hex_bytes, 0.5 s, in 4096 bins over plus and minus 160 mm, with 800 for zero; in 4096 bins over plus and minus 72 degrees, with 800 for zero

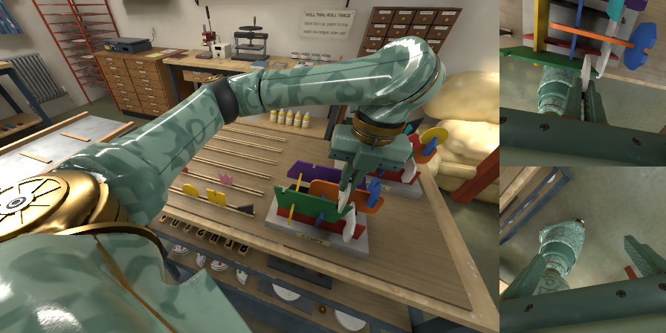R 413 229 -88, 0 100 0, 69 0 -72, 110. L 200 287 273, 1 100 1, 94 0 -35, 6. Base. Head 46 41. Camera 521, 0 66 76, 100 0 0

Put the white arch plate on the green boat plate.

8008008008008008000007FE7FF8987FE7F9800FFF800800800800800
